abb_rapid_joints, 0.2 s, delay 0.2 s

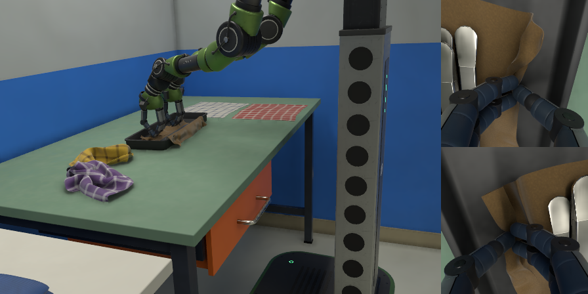R joints -16 20 57 -14 -40 -157, 615 -86 823, -3 0 -100, -100 -2 3, 0, tips 0 -8 147, 12 4 147, -12 4 147. L joints -17 15 64 -21 -44 -146, 596 90 828, 0 0 -100, 100 10 0, 0, tips 0 7 146, 12 -5 147, -12 -4 147. Torso joints 762. Base. Camera -269 1350 1204, 41 -87 -28, -91 -42 -5
T_ROB_R: MoveAbsJ [-15.9,20.0,56.5,-14.4,-40.0,-157.2], vmax, fine, tool0;
T_ROB_R: g_MoveTo 0.0;
T_ROB_R: Set_thumb [0.0,-8.0,147.0];
T_ROB_R: Set_index [11.5,4.2,147.0];
T_ROB_R: Set_middle [-11.5,3.5,147.3];
T_ROB_L: MoveAbsJ [-17.3,15.3,64.2,-21.3,-43.7,-146.3], vmax, fine, tool0;
T_ROB_L: g_MoveTo 0.0;
T_ROB_L: Set_thumb [0.0,6.6,146.4];
T_ROB_L: Set_index [11.5,-4.5,147.1];
T_ROB_L: Set_middle [-11.5,-3.7,147.2];
Set_torso [762.4];
Set_base [0.0,0.0,0.0];

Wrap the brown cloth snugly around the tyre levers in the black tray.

T_ROB_R: MoveAbsJ [-16.0,19.8,56.2,-14.5,-39.9,-156.9], vmax, fine, tool0;
T_ROB_R: Set_thumb [0.0,10.5,137.6];
T_ROB_R: Set_index [11.5,-8.0,140.9];
T_ROB_R: Set_middle [-11.5,-9.5,141.0];
T_ROB_L: Set_thumb [0.0,-11.7,137.0];
T_ROB_L: Set_index [11.5,8.7,140.7];
T_ROB_L: Set_middle [-11.5,10.0,140.6];
